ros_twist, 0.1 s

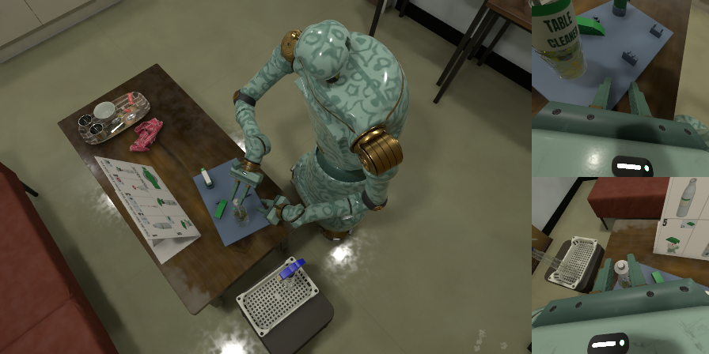R 552 64 739, 68 47 -56, 57 -82 0, 25. L 456 45 534, 42 -71 -57, -86 -51 0, 32. Base. Camera 627 562 1866, -17 -42 -89, -90 44 -4

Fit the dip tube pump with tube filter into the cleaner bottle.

right_twist: {linear: {x: 0.000, y: 0.000, z: 0.000}, angular: {x: 0.00, y: 0.00, z: 0.00}}
right_gripper: {position: 0.000}
left_twist: {linear: {x: 0.000, y: 0.000, z: 0.000}, angular: {x: 0.00, y: 0.00, z: 0.00}}
left_gripper: {position: 0.032}
cmd_vel: {linear: {x: 0.000, y: 0.000}, angular: {z: 0.00}}
